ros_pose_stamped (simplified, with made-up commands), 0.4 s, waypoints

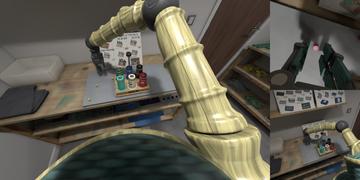R 773 259 892, 1 0 -100, 18 -98 0, 32. Camera 128 -3 1380, 65 -2 -76, -4 -100 0
pose: {position: {x: 0.7727, y: 0.2586, z: 0.8923}, orientation: {x: -0.996, y: -0.092, z: -0.004, w: 0.000}}
gripper: {position: 0.0317}

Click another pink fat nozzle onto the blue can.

pose: {position: {x: 0.7704, y: 0.2556, z: 0.8620}, orientation: {x: -0.996, y: -0.092, z: -0.004, w: 0.000}}
